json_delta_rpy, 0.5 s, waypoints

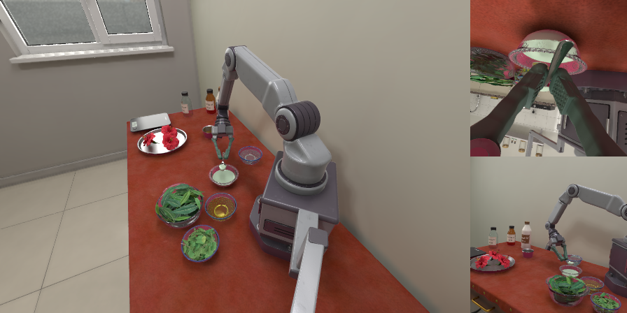R 289 -167 838, -29 68 -67, -94 -35 5, 5. Camera 30 380 1318, 28 -73 -62, -94 -35 0

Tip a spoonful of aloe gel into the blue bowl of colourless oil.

{"arm": {"position": {"x": -15.1, "y": -52.0, "z": 10.8}, "rotation": {"roll": 0.0, "pitch": -0.1, "yaw": 6.7}, "grip": 0.02}}
